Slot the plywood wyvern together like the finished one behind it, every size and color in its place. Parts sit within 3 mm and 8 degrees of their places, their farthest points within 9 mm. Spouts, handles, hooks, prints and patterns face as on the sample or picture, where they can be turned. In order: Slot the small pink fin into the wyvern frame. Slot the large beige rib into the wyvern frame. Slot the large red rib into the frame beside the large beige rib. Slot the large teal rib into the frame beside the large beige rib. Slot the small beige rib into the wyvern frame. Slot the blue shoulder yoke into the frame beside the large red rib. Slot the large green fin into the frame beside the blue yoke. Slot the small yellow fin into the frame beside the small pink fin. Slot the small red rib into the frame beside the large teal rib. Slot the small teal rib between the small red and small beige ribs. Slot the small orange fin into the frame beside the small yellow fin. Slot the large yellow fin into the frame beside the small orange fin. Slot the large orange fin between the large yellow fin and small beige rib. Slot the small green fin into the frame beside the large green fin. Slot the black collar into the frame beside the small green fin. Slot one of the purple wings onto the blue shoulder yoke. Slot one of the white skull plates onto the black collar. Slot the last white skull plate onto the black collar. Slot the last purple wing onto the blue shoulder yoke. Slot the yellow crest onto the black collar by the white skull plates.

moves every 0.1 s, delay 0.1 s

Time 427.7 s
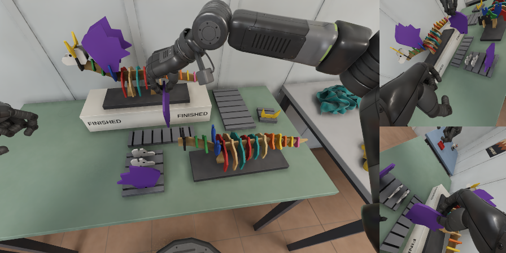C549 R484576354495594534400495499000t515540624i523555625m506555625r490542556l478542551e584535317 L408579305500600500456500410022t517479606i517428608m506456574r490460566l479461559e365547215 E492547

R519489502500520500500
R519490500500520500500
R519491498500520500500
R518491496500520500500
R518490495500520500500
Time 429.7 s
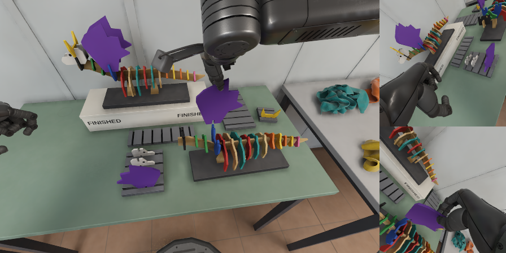C549 R519566341532594513480494598000t515540624i523555625m506555625r490542556l478542551e588512306 L407579305500600500456500410022t517479606i517428608m506456574r490460566l479461559e365547215 E492547

hold
R502500500499500500500
hold
hold
R500502500500499499500
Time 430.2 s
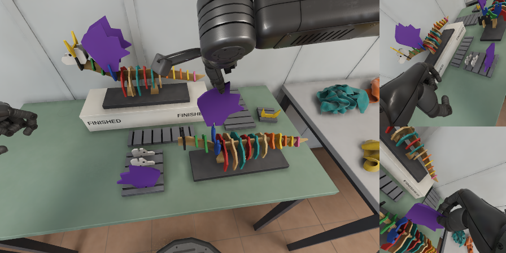C549 R519566341533594511481495598000t515540624i523555625m506555625r490542556l478542551e587512306 L408579305500600500456500410022t517479606i517428608m506456574r490460566l479461559e365547215 E492547

R499504500500497498500
R499505500
R500505500t501523490r500501500
R501506500e499499500
R501506500
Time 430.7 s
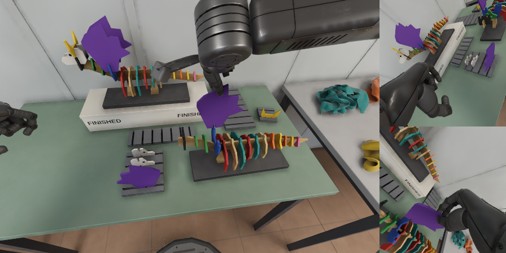C549 R519569341534593512479495598000t515540624i523555625m506555625r490543556l478542551e587513307 L408579305500600500456500410022t517479606i517428608m506456574r490460566l479461559e365547215 E492547

R501506500
R501508501499500500500
R502509501
R502509501
hold
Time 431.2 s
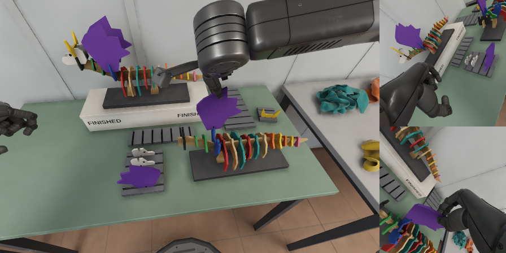C549 R519572341534593512479495598000t514540624i523555625m506555625r490543556l478542551e586514308 L408579305500600500456500410022t517479606i517428608m506456574r490460566l479461559e365547215 E492547

hold
R502503500
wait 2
R501505504496501500500
R500507508493502499500
R500508511491501498500
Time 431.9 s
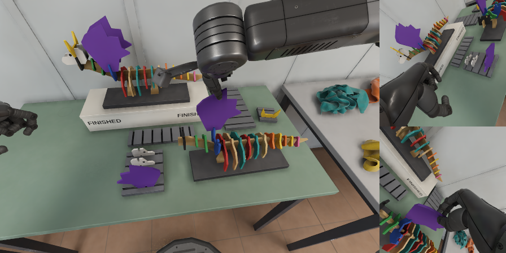C549 R518573343535593508480499598000t514540624i523555625m506555625r490543556l478542551e585515309 L408579305500600500456500410022t517479606i517428608m506456574r490460566l479461559e365547215 E492547

R500507512491501499500
R501507508494500499500t503522491m499487494
R501506502
R502507497501500501500
R502508494503500501500
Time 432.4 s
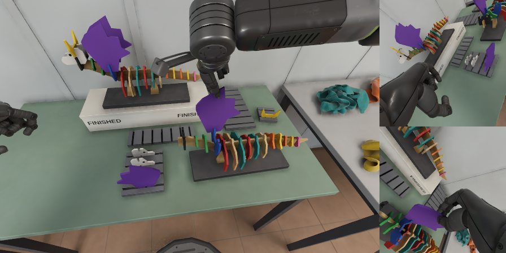C549 R518575345536593501480506598000t514540624i523555625m507555626r490543556l478542551e584516310 L408579305500600500456500410022t517479606i517428608m506456574r490460566l479461559e365547215 E492547

R503509493504500501500
R503509493504500501500
R503509494504500501500t504523490m498487493
R502509494504500501500
R502510496
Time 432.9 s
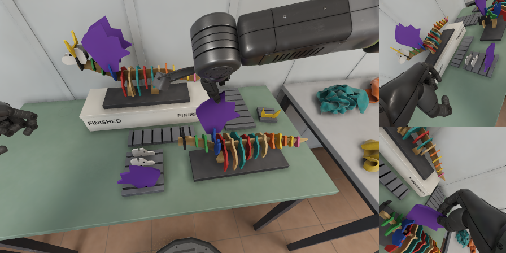C549 R518577343534594509480498598000t514539624i523555625m507555625r490543556l478542551e585517310 L408579305500600500456500410022t517479606i517428608m506456574r490460566l479461559e365547215 E492547

R503510498
R502506500
hold
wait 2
R502501500t502512496i499494498m499493497
R502499500499501502500t500501500i500499500m500499500
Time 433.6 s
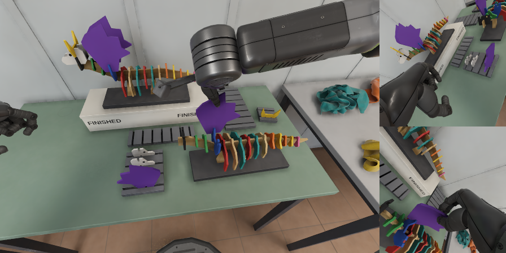C549 R518579342534593510480497598001t514539624i523555625m507555625r490543556l478542551e585518310 L408579305500600500456500410022t517479606i517428608m506456574r490460566l479461559e365547215 E492547

Rt500499500i500501500m500501500
R502499500t500499500i500502500m500502500
Rt500499499i500502499m500502499
R502496500t500498500i500503500m500503500
R501490500t500496500i500504500m500504500e500492496
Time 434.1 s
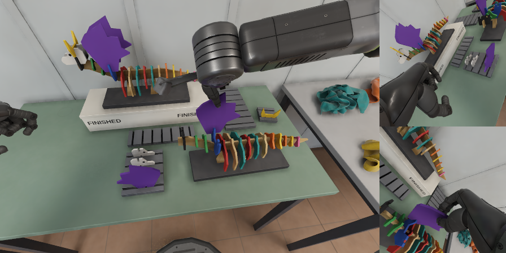C549 R519578342533594508481498598006t514536624i523557625m507557625r490543556l478542551e586518310 L408579305500600500456500410022t517479606i517428608m506456574r490460566l479461559e365547215 E492547

R501482500i500503500r500500501l500500501
R502471501500499502500t501498500i500501500r500497503l500498504
R505461503499498505500m499501500r500498506l500499503
R511456510499496509500r500499504l500499504
R517456518498495512500r500500503
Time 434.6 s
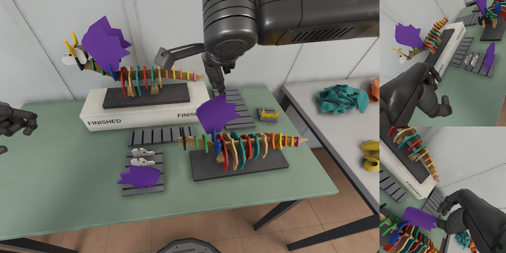C549 R520563344526596509478497598012t515533624i523560625m506561626r490541561l478541554e592514305 L408579305500600500456500410022t517479606i517428608m506456574r490460566l479461559e365547215 E492547

R524459525498495513500r500500502l501498504e533507482
R526462528498494513500r500500502e529509484
R525468528498494513500i500501501r500500502l501499503e524511488
R522476526498495511500r500500502
R517489519499497508500r500500502
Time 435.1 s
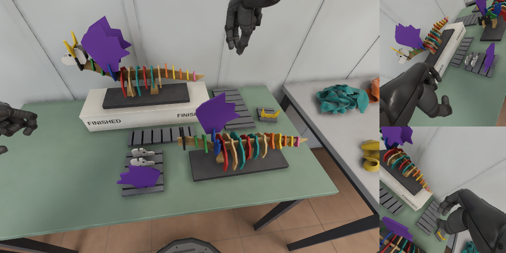C549 R531545358503600506469495595013t515533624i523561626m506561626r490541564l479539559e605519298 L407579305500600500456500410022t517479606i517428608m506456574r490460566l479461559e364547215 E492547

R510499511500498505500r500500502l500500501
R504503504
hold
hold
hold
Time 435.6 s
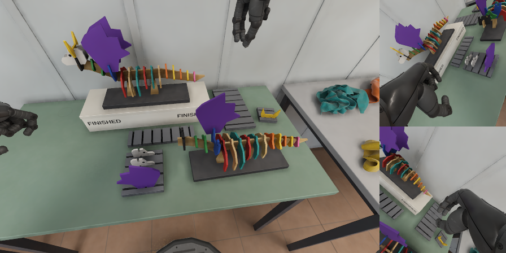C549 R533545360498600506468494595013t515533624i523561626m506561626r490541566l479539560e608521297 L407579305500600500456500410022t517479606i517428608m506456574r490460566l479461559e364547215 E492547

hold
Lt500500501i500499502m500500501
Lt501505509i500492511m499499512
R501499500 Lt501516516i501479517m498486535
Lt500527516i504472514m499463547
Lt501527508i507476505m501442538
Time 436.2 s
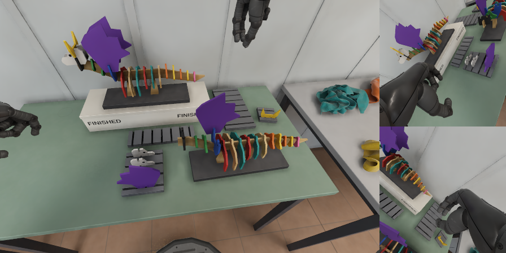C549 R533545360498600506468494595013t515533624i523561626m506561626r490541566l478539560e608521297 L407579305500600500456500410052t518493622i517407625m505446608r490460566l479461559e364547215 E492547

Lt498519501i506488500m502455518
Li504495499m502472502
Lm501488499
Lt499501500
hold
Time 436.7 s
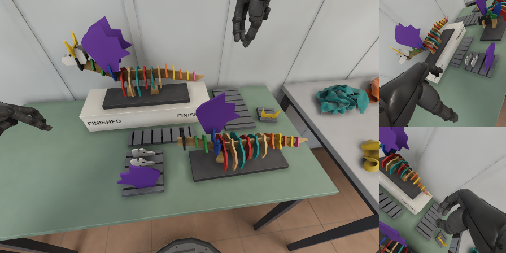C549 R533545360498600506468494595013t515533624i523561626m506561626r490541566l478539560e608521297 L407579305500600500456500410096t515513623i524394624m507395625r490460566l479461559e364547215 E492547

hold
L501500500500501500500
L501502500499503500500
L502505501499505500500
L504508502499509500500
L506511503498513499500
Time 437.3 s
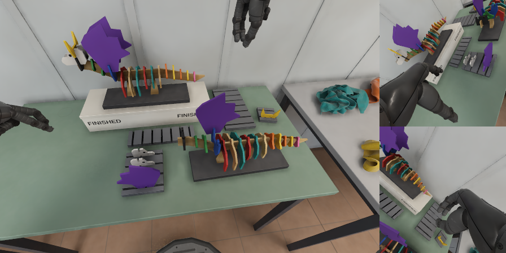C549 R533545360498600506468494595013t515533624i523561626m506561626r490541566l478539560e608521297 L408581305500600499451499413096t515512623i524394624m507394625r490460566l479461559e364549217 E492547

L508513504498517499500e498520520
L511515506498521499500e499519524
L515516507499526499500e501517530
L520516508499530499500e502517534
L524516509500534499500e504516538
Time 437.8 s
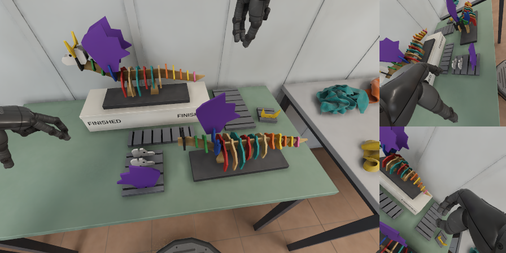C549 R533545360498600506468494595013t515533624i523561626m506561626r490541566l478539560e608521297 L413588308501600496422498438096t515512623i524394624m507394625r490460566l479461559e364559230 E492547

L528514510502537499500e507512543
L530512510503540499500e510506547
L531509510504543500500e513501549
L531506510505545500500e516493550
L529504508504545499500e519487549
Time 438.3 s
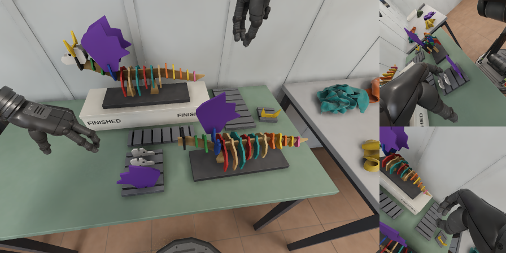C549 R533545360498600506468494595013t515533624i523561626m506561626r490541566l478539560e608521297 L428595313500600499400500505096t515512623i524394624m507394625r490460566l479461559e370561255 E492547

L523501506503544500500e520480545
R501499499 L517497503502541500500e522475541
L511494502501539500500e522471535
L507492502500536500500e522468529
L503490503499533500500e523466526
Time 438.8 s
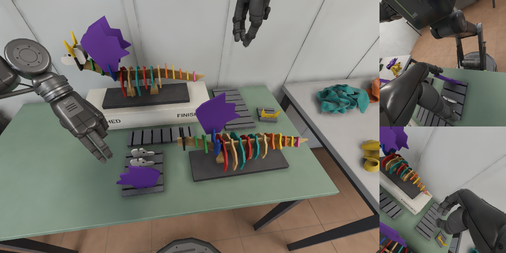C549 R533545360498600506468494595013t515533624i523561626m506561626r490541566l478539560e608521297 L437595316502600502431499572096t515512623i524394624m507394625r490460566l479461559e380548275 E492547

L501487504498530500500e525466522
L499485504497526500500e523469518
L497484503497522500500e521470513
L496484502498517501500e518473509
L496487501498513501500e516478507
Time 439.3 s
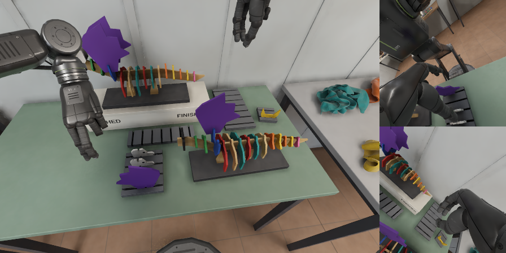C549 R533545360498600506468494595013t515533624i523561626m506561626r490541566l478539560e607521297 L437588318502600497473503596096t515512623i524394624m507394625r490460566l479461559e391532283 E492547

L497488501498510500500e513483505
L497491501498507500500e510487503
L498494500499504500500
hold
L500499499
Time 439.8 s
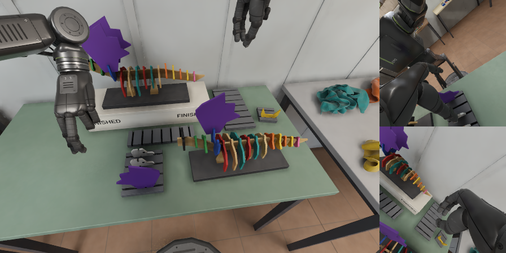C549 R533545360498600506468494595013t515533624i523561626m506561626r490541566l478539560e607521297 L436584319501600494486506599096t515512623i524394624m507394625r490460566l479461559e395526284 E492547

hold
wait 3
L500499497
L500498497
L500498498
hold
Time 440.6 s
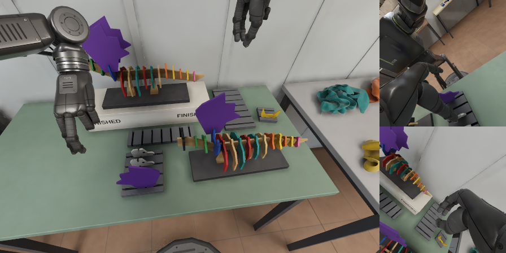C549 R533545360498600506468494595013t515533624i523561626m506561626r490541566l478539560e608521297 L436583319501600494486506599096t515512623i524394624m507394625r490460566l479461559e395526284 E492547

hold
L500498499t500495501i500505501m500505500
L500497499t500490501i500511501m500511500
L502496500t500489501i500512501m500512500
L504498501t500488500i500512500m500512500
L505502501t500488500i500512500m500512500
L506506502t500487500i500512500m500512500
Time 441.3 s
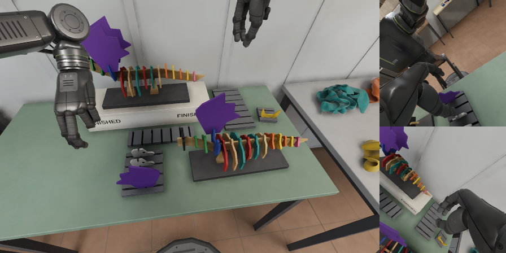C549 R533545360498600506468494595013t515533624i523561626m506561626r490541566l478539560e608521297 L437583319501600494486506599075t515499624i524409625m507408625r490460566l479461559e396526285 E492547

L508510503t500486500i500512500m500512500
L509513504t500487500i500512500m500512500
L510516504t500489500i500512500m500512500
L511518504t500491500i500512500m500512500e510507510
L511519504t500491500i500512500m500512500e510506509
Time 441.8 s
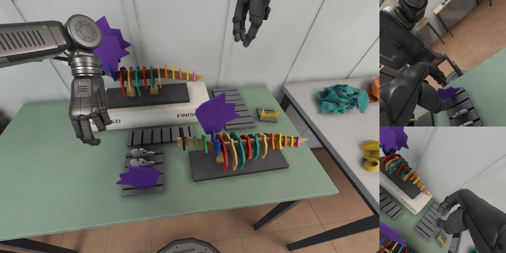C549 R533545360498600506468494595013t515533624i523561626m506561626r490541566l478539560e607521297 L442590322501600494486506599038t515480624i524428625m507427625r490460566l479461559e400530289 E492547

L511518504t500491500i500508500m500511500
L510519504t500491500i500506500m500505500
L511520504t500497500m500503500
L510519504t500496500i500502500
L509519504t500498499i500503499m500503499
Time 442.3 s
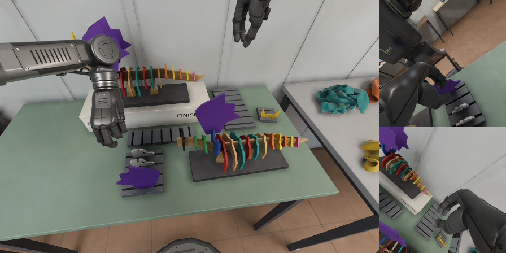C549 R533545360498600506468494595013t515533624i523561626m506561626r490541566l478539560e607521297 L447601324501600494486506599016t515469624i524439626m507438625r490460566l479461559e405536294 E492547

L509520504t500494498i499504499m499504499r500500497l500500498e510509507
L509520503t500499500i500501500m500501500r499500500l501500500
L508520503i500499501m500499501r500500501l500500501
L507521503l500500501
L506520502i500499500
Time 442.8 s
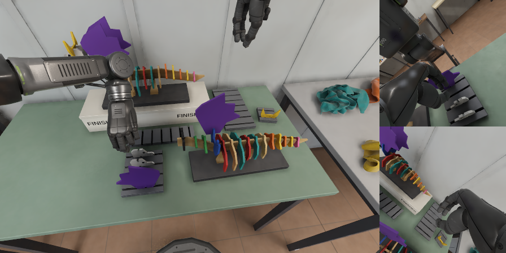C549 R533545360498600506468494595013t515533624i523561626m506561626r490541566l478539560e607521297 L452612327501600494486506599012t515467624i524440626m506440625r490460566l479461560e410542298 E492547

L506521502e509510505
L504522502
L503522500
L501519500
L500517499
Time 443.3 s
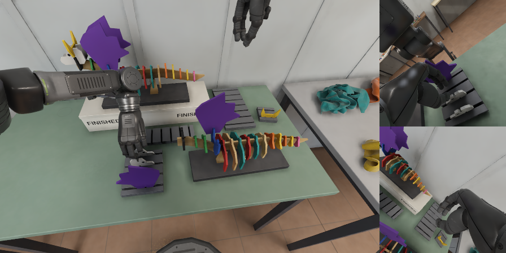C549 R533545360498600506468494595013t515533624i523561626m506561626r490541566l478539560e607521296 L455623328501600494486506599013t515467624i523440625m506440626r490460566l479461560e413548300 E492547

L500514499
L500511499
L499507499
L499504499
hold
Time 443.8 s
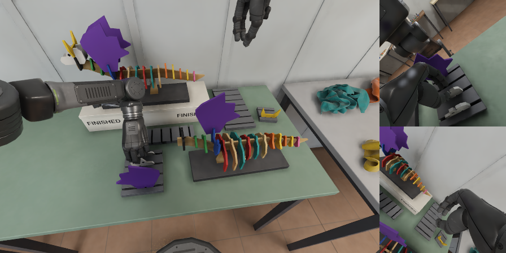C549 R533545360498600506468494595013t515533624i523561626m506561626r490541566l478539560e607521296 L455630328501600494486506599013t515467624i523440625m506440626r490460566l479461560e414552301 E492547

hold
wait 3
L499498499
hold
hold
hold
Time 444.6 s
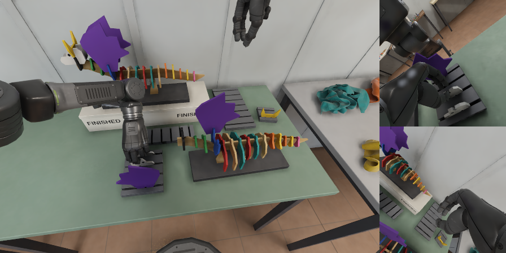C549 R533545360498600506468494595013t515533624i523561626m506561626r490541566l478539560e607521297 L455630328501600494486506599013t515467624i523440625m506440626r490460566l479461560e414552301 E492547

L499506498e503501501
L500513498501501500500
L500516498
L500514498t500497500i500503500m500503500
L499509499t500495500i500505500m500506500
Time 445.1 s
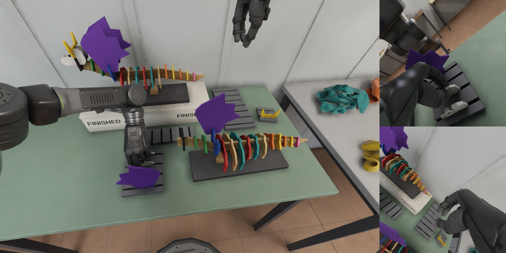C549 R533545360498600506468494595013t515533624i523561626m506561626r490541566l478539560e607521297 L455636328501600494487506599012t515467624i523440625m506440626r490460566l479461560e415555301 E492547

L499504499500500500500t500495500
L500499499t500495500i500505500m500506500
L500497499t499500500i500505500m500501500
L499494499t500499500i500503500m500502499
L499490499500499500500t501489496i499504498m499505497r500500499l500500499
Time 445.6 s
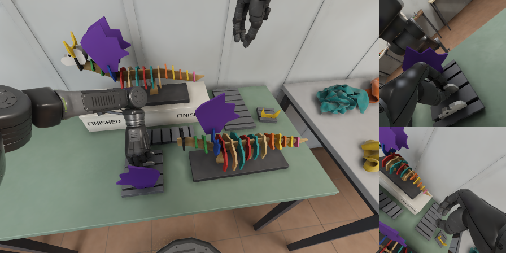C549 R533545360498600506468494595013t515533624i523561626m506561626r490541566l478539560e607521297 L455636328501600494487506599004t515465625i524446626m507445626r490460566l479461560e415556301 E492547

L500486499500495500500t502479492i498507496m499509495r500500497l500500497
L500482499500490500500t503473489i497510495m499511494l501500497
L500482499500485500500t503476490m499512494r500500497e488488495
L502483498500482500500i498511495r500500497l501499498e487487494
L504484498500481500500i498512495l501500498
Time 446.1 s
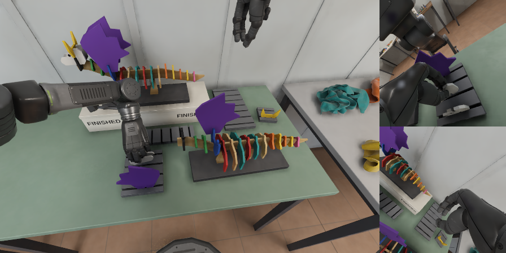C549 R533545360498600506468494595013t515533624i523561626m506561626r490541566l478539560e607521297 L456628328501600495468506594000t515461624i523446625m506446625r491460562l479461556e410550299 E492547

L504485499500480499500r500500497l500500498
L505485499500480499500r500500497l500500498e481501490
L506486498500481500500e482502490
L506486497500481500500r499499497l500499498e483498490
L507486498500480500500e485493490
